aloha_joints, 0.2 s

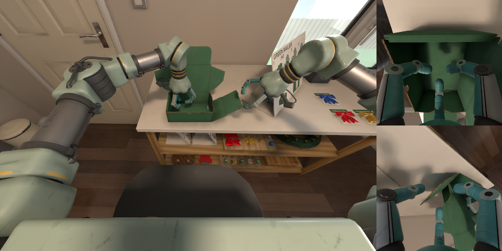R joints 83 61 -70 106 -110 92 105, 518 -260 133, 25 41 -88, -10 91 40, 63, tips 0 -39 141, 34 20 141, -34 20 141. L joints 91 12 -88 72 -125 110 53, 575 29 65, 0 -3 -100, 87 49 -2, 30, tips 0 23 132, 20 -12 133, -20 -11 133. Torso joints 282. Base. Head 0 52. Camera 103 -4 490, 62 0 -79, 0 -100 0
[1.584, 0.211, -1.531, 1.252, -2.180, 1.928, 0.933, 0.21, 0.000, 0.023, 0.132, 0.020, -0.012, 0.133, -0.020, -0.011, 0.133, 1.453, 1.061, -1.215, 1.853, -1.917, 1.603, 1.833, 0.44, 0.000, -0.039, 0.141, 0.034, 0.020, 0.141, -0.034, 0.020, 0.141, 0.282, 0.000, 0.000, 0.000, -0.001, 0.900]

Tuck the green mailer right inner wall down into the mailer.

[1.497, 0.207, -1.541, 1.241, -2.216, 1.847, 0.967, 0.21, 0.000, 0.023, 0.133, 0.020, -0.012, 0.133, -0.020, -0.011, 0.132, 1.191, 1.213, -1.147, 1.945, -1.901, 1.225, 1.892, 0.44, 0.000, -0.040, 0.141, 0.035, 0.020, 0.141, -0.033, 0.020, 0.141, 0.282, 0.000, 0.000, -0.001, 0.000, 0.900]
